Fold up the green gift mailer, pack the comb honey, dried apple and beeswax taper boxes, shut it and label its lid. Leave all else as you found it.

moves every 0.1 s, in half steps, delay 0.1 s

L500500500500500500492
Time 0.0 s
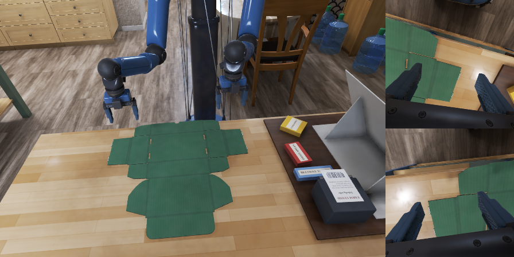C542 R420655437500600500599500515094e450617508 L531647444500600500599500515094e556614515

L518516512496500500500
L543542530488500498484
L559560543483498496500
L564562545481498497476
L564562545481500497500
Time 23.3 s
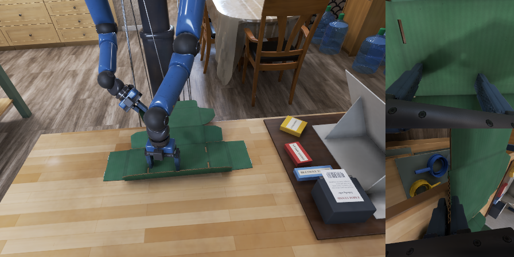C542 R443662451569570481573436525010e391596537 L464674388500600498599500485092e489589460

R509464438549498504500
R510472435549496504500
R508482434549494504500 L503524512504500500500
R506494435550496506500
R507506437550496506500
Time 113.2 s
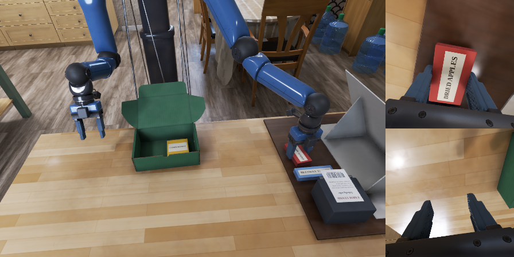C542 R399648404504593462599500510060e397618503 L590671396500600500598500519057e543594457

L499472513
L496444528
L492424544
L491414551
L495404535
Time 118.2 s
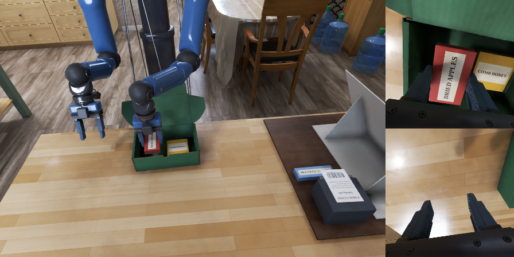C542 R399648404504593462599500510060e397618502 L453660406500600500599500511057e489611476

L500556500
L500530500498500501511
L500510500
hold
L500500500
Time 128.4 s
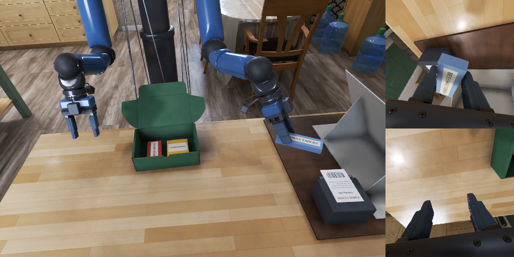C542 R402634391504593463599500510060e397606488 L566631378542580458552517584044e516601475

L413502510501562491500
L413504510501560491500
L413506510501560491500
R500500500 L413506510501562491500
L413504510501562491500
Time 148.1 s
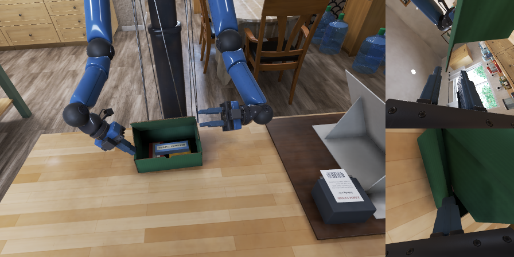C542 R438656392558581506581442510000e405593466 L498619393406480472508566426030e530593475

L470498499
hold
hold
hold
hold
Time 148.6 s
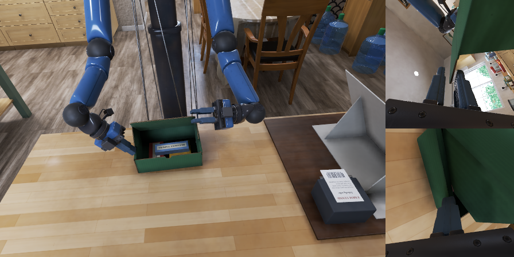C542 R438656392558581506581442510000e405593466 L492618394406479472508564424019e526596479

hold
hold
L500504494504500500500
L501512487532500504500
L501520480561500507500
L501526480572500507500
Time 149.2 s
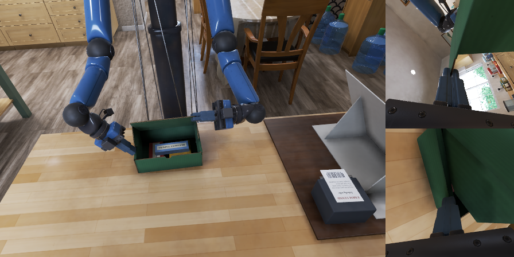C542 R438656392558581506581442509000e405593466 L493619393407481470507572431002e526596479

L501528482575500508500
L501530487577500508500
L499532492577500508500
L498532496577500509500
L498532501577500509500
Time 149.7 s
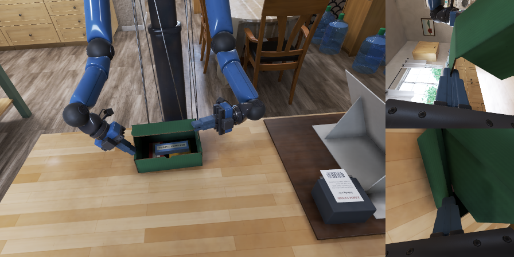C542 R438656392558581506581442509000e405593466 L493626390407496462502599486002e525598482

L498530505575500508500
L497528510575500508500
L497526514577500509500
L498522512566500508522
L499504498510500503500
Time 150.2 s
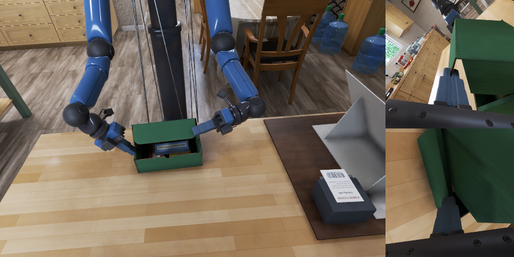C542 R438656392558581506581442510000e405593466 L493634392407517468494580559002e525598483

L502484484452500494526
L504474483427500491500
L510472487421500491510
L529472492421500491500
L543472495431498489487
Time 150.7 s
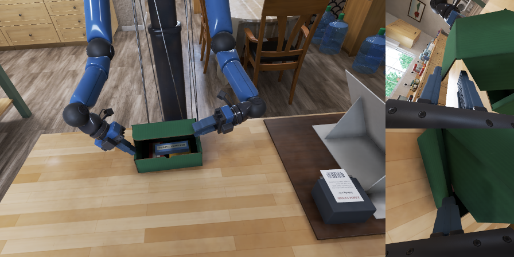C542 R438656392558581506581442509000e405593466 L494630391407507463497596526030e525598483

L535478496471490488500
L516484498514478486500
L507486497533472486500
L505484496543466484500
L505484496551458481500
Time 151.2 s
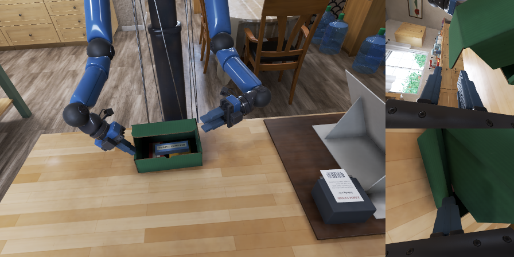C542 R438656392558581506581442509000e405593466 L501624390414512451508599511030e524602492

L495484493554456480500
L483486490554456480500
L466490486556454479482
L452494483556454479500
L446496483554454480500
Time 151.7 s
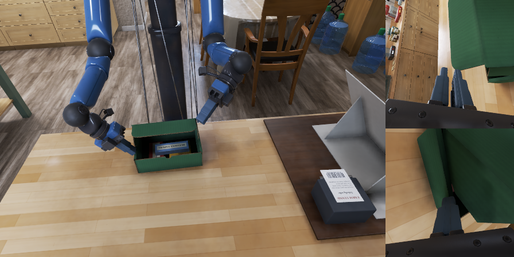C542 R438656392558581506581442509000e405593466 L497620389445556439511578562004e517605501

L444496484554454480500
L439496484554456480500
L432496487551460481500
L421500487536472487500
L410504485519484492500
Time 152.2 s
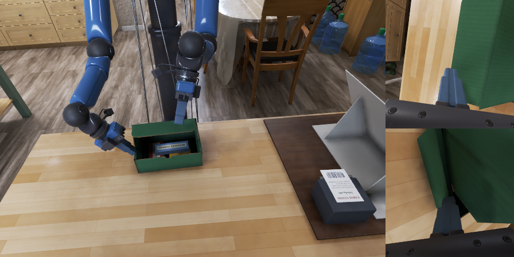C542 R438656392558581506581442509000e405593466 L482618386478588458493542591000e505597480

L405508485
L410510485503500501500
L444528484510502503500
L481546486520504502500
L499554492528506504500
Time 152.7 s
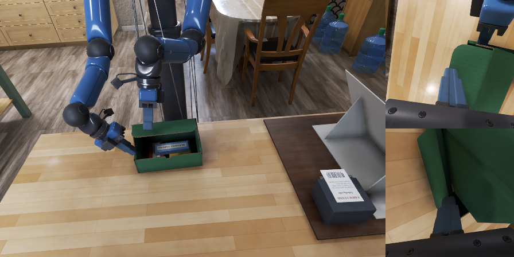C542 R438656392558581506581442509000e405593466 L458620383487594469485529594000e493589471

L502556499530506505500
L500558506528504504500
L499558509523504504500
L500556511514504503500
L501556513
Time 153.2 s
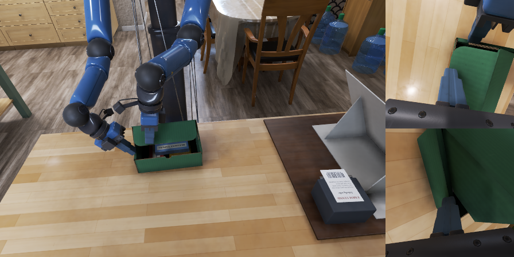C542 R438656392558581506581442509000e405593466 L457636383483598496489502599000e493581461

L500558511502500499500
L502558504
L503556492
L506550482
L517512478
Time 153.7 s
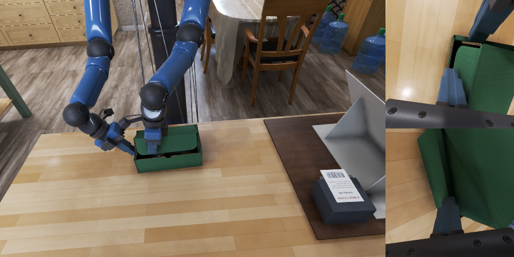C542 R438656392558581506581442510000e405593466 L457651384483598498489500599000e493580460

L531466476
L530434483
L520424496
L509450501
L502484499
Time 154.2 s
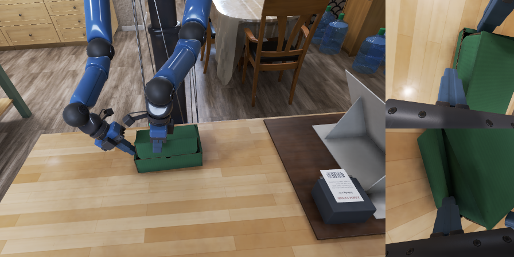C542 R438656392558581506581442510000e405593466 L463641381483598498489500599000e495579458

hold
hold
L510492530501500491500
L518486566501500482500
L515510569503500486500
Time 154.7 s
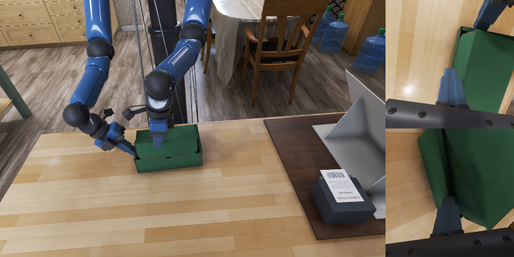C542 R438656392558581507581442510000e405593466 L464638383485599498489500599000e495582461

L510538552
L506556521
L503562492
L502562484
L501556487
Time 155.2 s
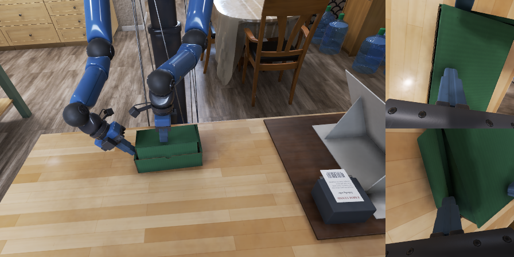C542 R438656392558581506581442510000e405593466 L467647394492600499489500599000e497590470

L501546491
R499510503499500503508 L503528497500502500510
R494482507497502508500 L518482501497514497507
R487450512493504514516 L538442508493528492516
R481442512486504519500 L556442520491548489500
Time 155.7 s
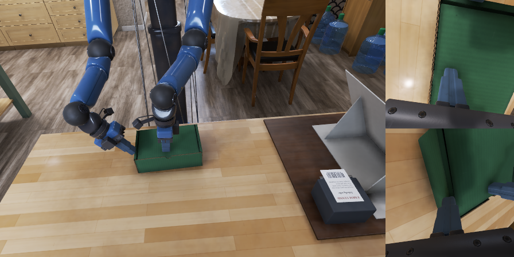C542 R438655393556583505582444509000e405594469 L469654393492600499494501600000e497589469

R475458517482504525527 L569460530489566483517
R473468513481506527500 L571472531486574482500
R473474509481506527511 L572476529486574482528
R471476508481504527500 L571478525485574480500
R471474508481504527511 L571476525485574480527
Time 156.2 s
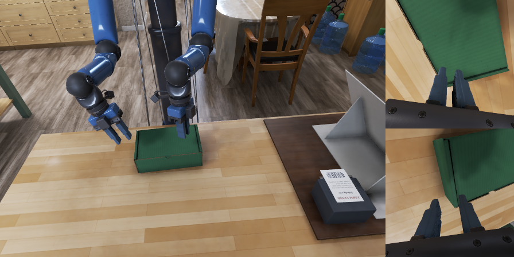C542 R431643396536593489593466512038e407601481 L486643399503599488552509585022e504598483

R471474510480504525500 L569476526486574482500
R472474511482506525511 L567476527486574482511
R472472511483506527500 L568474528485574480500
R473472509483504527500 L563476526488568481500
R484484504489502515500 L538488515493542488500
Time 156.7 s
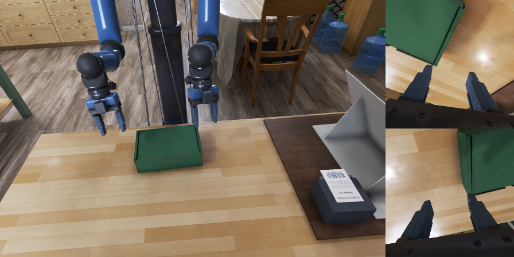C542 R423636398510595471599493511060e408604491 L506636406505595470596505529060e511605499

R494496500
L499500498
hold
L500500500500500500500
hold
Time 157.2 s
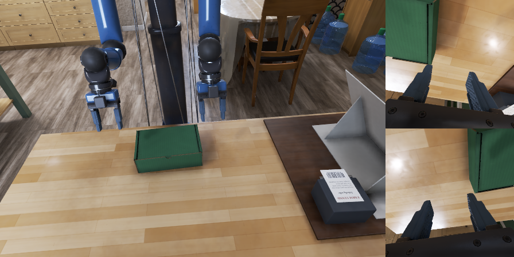C542 R421634399504594466599500511060e409605494 L510634408504594466599500511060e512606503

L501500502
R503500501
hold
hold
R500500500
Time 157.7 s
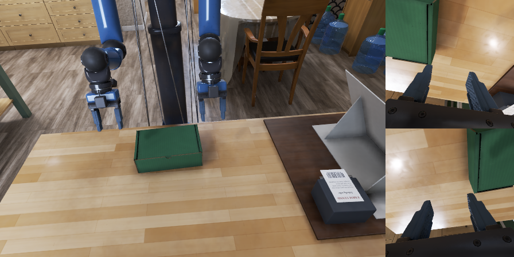C542 R421634399504594466599500511060e409605494 L511634408504594466599500511060e512606503

hold
R496478495489502500500 L512488493492488501497
R488438486471502499500 L534470477478468505500
R482410482458502498500 L548458470468454507500
R479404480455504495500 L552452468466448505500
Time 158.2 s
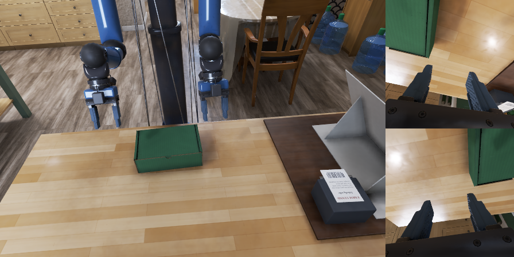C542 R420627397504590457600500510060e408605496 L514631405506591460597503522060e513606504

R479404480455504495500 L552450468466448505494
R479402480454504497500 L554452467466448505500
R478402479454504497500 L554452469466448505500
R480402478455502495500 L554450469466448505500
R486424486464502497500 L555452471466448505495
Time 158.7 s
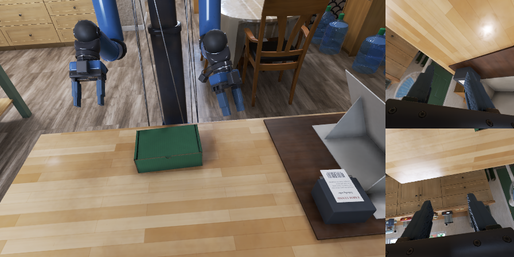C542 R414600392504563423600501506060e407607504 L529618397527575440575523562054e513606505

R491464495 L554452474466450505500
R497492499496500500500 L554452474466450505500
L554452474466448505500
L555452475464448506496
L555452475464448508500
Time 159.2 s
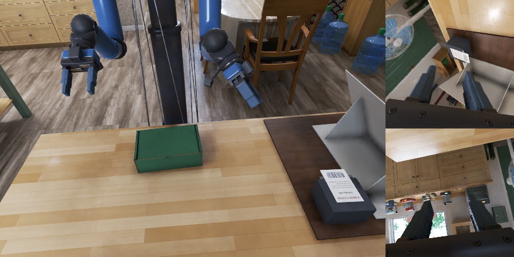C542 R412590390504550413600500505060e406607506 L544604389554557438537550578049e513604498

L554454478466448507500
L554454478466448505500
L553454481466448505496
L553454481466448507500
L551454481466450507500
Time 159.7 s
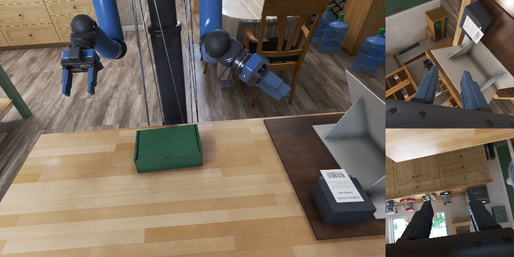C542 R412591390504550414600500505060e406607506 L559592382578543455495576565041e513598482

L551454481466450505500
L551456481466448505495
L549456482466448507500
L547456483466450507500
L547456483466450507500
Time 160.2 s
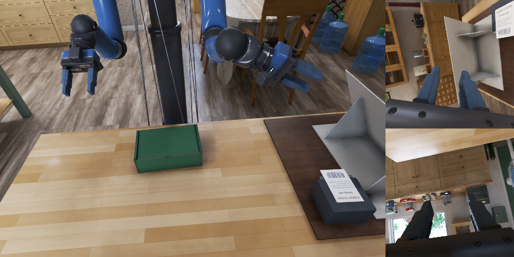C542 R412591390504550414600500505060e406607506 L573579377591539484466590527036e516584461

L536466487472460505500
L517484495
hold
L498500501500500500500
hold
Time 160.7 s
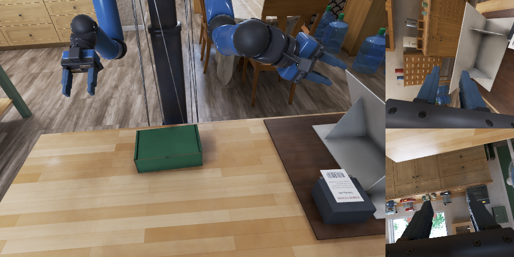C542 R412591390504550414600500505060e406607506 L581573374591541502459591499036e520571449

hold
hold
hold
R499500498 L499500503
R499500498
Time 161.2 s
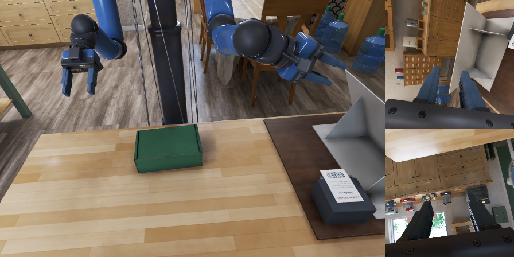C542 R412591390504550414600500505060e406607506 L581573374591541502459591499036e520571449

R500500500
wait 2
B501500500
B507500500
B516500500
B522500500
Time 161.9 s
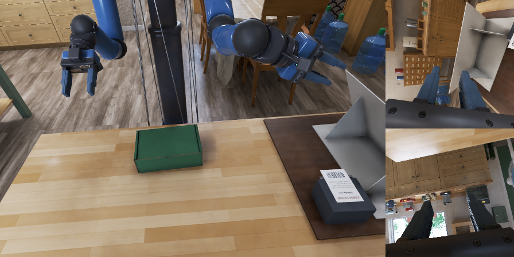C542 R412590389504550413600500505060e406607505 L580572373591541502459591499036e520571448

B524500499
B522500499
B517500500
B508500500
hold
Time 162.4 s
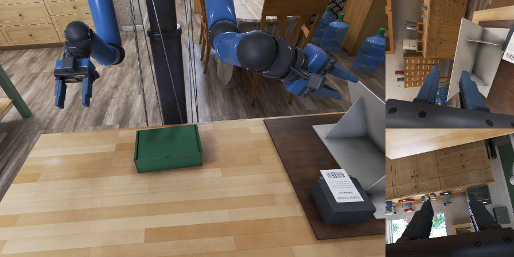C542 R412591377504550414600500505060e407607494 L581573360591541502459591500036e520571436

hold
hold
hold
hold
L501504493
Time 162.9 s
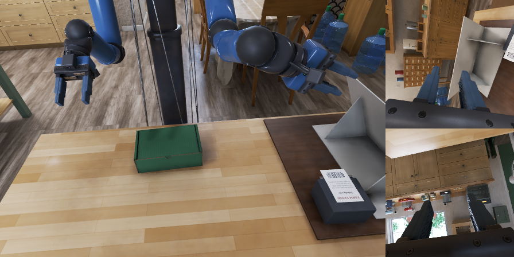C542 R412590378504550413600500505060e407607494 L581572362591541502459591499036e520571436

hold
hold
hold
hold
R500502500 L500502500
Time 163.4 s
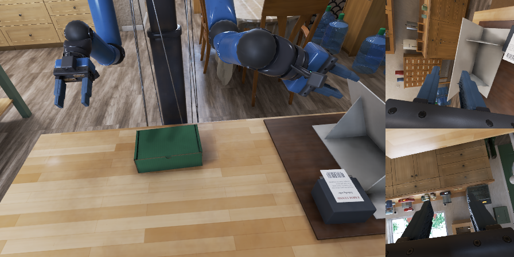C542 R412591377504550414600500505060e407607493 L581573361591541502459591499036e520571436

R499510498e500508500 L499510498e500508500
R499518498e500520500 L499518498e500518500
R500526500e499528498 L500526500e500528500
R501532502e499536498 L501532502e500534500
R501540502e500540500 L501540502e500540500
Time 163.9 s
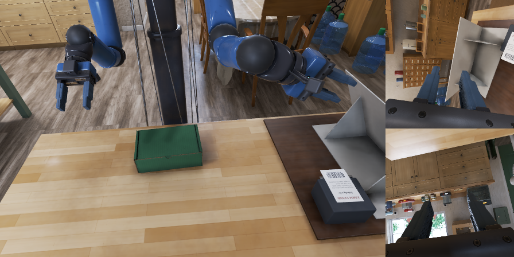C542 R412595377504550414600500505060e407610494 L581577361591541502459591499036e520575436

R500546500e500542504 L500548500e500542500
R500550500e500540506 L500552500e499542503
R500546500e500540504 L500544500e501542502
R500540500e500540500 L500538500e500540500
R500538500e499540498 L500536500e500540500
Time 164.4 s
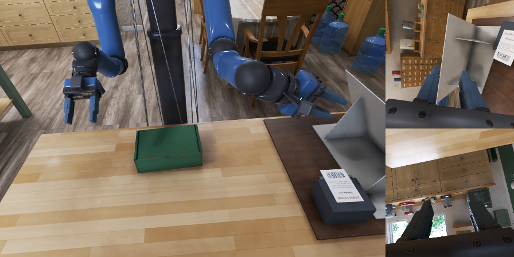C542 R412608377504550414600500505060e407622495 L581589361591541502459591499036e520587436

R500538500e500540500 L500538500e500540500
R500536500e499540498 L500538500e500540500
R500538500e500540500 L500540500e500540500
R500538500e500540500 L500538500e500540500
R501538502e500540500 L500536500e500540500
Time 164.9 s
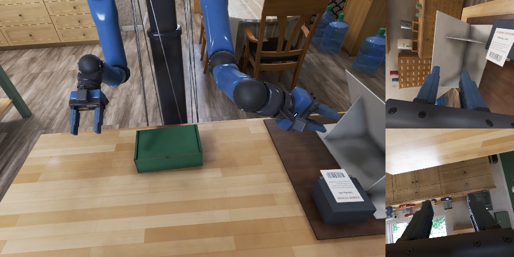C542 R412617377504550413600500505060e407633494 L581599361591541502459591499036e520598436

R501540502e500540500 L498538501e500540500
R500540500e500540500 L499538503e500540500
R498540501e500540500 L501540502e500540500
R498538501e500540500 L500540500e500540500
R500540500e500540500 L500540500e500540500
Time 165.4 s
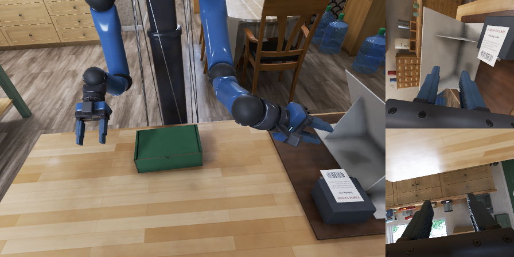C542 R412630377504550414600500505060e407644495 L581611361591541502459591499036e520609436

R500538500e499540498 L500538500e500540500
R501538502e500540500 L500538500e500540500
R500538500e500540500 L500538500e500540500
R500538500e500540500 L500538500e500540500
R500540500e500540500 L500540500e500540500
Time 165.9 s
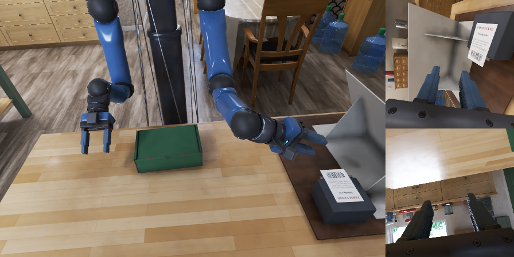C542 R412640377504550414600500505060e407655495 L581621361591541502459591499036e520620436

R500540500e500540500 L500540500e500540500
R500538500e500540500 L501538502e500540500
R501538502e500540500 L501538502e500540500
R501538502e500540500 L500540500e500540500
R500538500e499540498 L500538500e500540500
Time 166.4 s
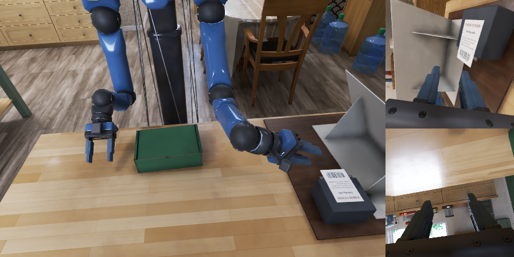C542 R412651377504550413600500505060e407666494 L581633361591541502459591499036e520631436

R500530500e500540494 L500530500e499538498
R500522500e501534493 L500520500e499530498
R500512500e500518496 L498512501e499518498
hold
hold
